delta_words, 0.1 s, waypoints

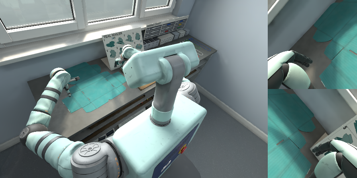R -21 701 820, 12 99 -13, -69 17 70, 81, tips 13 -10 103, 18 89 104, 3 90 105. L -339 699 538, 12 98 -13, 69 -17 -71, 81, tips 13 10 103, 18 -89 104, 3 -90 105. Base. Camera 1537, 11 75 66, 99 -14 0

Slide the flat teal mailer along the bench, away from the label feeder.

R left 31 down 70 away 31t500500500i500500500m500500500 L left 15 down 72 away 14 B499501500
